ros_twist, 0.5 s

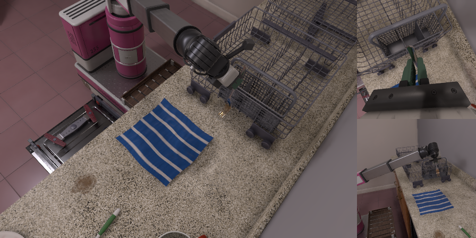R 871 -331 267, 36 55 -75, 92 -32 21, 9. Camera 1077 -878 906, -32 43 -85, 75 66 5

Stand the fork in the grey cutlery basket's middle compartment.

twist: {linear: {x: 0.054, y: 0.085, z: 0.089}, angular: {x: 0.64, y: 0.03, z: 0.18}}
gripper: {position: 0.000}
